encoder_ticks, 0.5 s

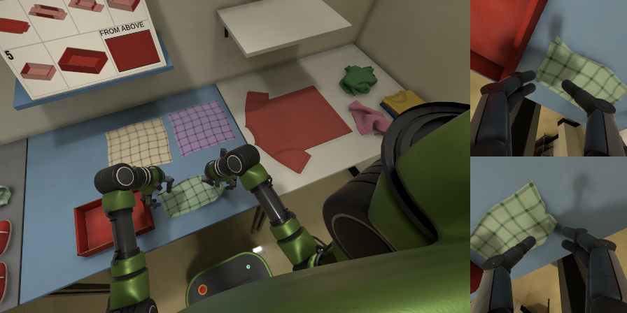R joints -10 -13 124 30 -80 130, 413 -110 85, 8 -1 -100, -47 -88 -3, 40, tips 0 -29 146, 12 28 147, -12 28 147. L joints -10 -1 113 31 -90 135, 452 94 87, -8 1 -100, 45 -89 -4, 40, tips 0 29 145, 12 -28 146, -12 -28 147. Torso joints 653. Base. Camera 93 -27 842, 46 -21 -86, -41 -91 0
1932,1897,3458,2384,1135,3526,40,0,-29,146,12,28,147,-12,28,147,1930,2038,3333,2401,1028,3584,40,0,29,145,12,-28,146,-12,-28,147,653,0,0,2048

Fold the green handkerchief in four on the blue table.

1838,1884,3441,2366,1174,3410,40,0,-29,146,12,28,147,-12,28,147,1892,2160,3162,2448,952,3528,41,0,29,145,12,-28,146,-12,-28,146,653,0,0,2048
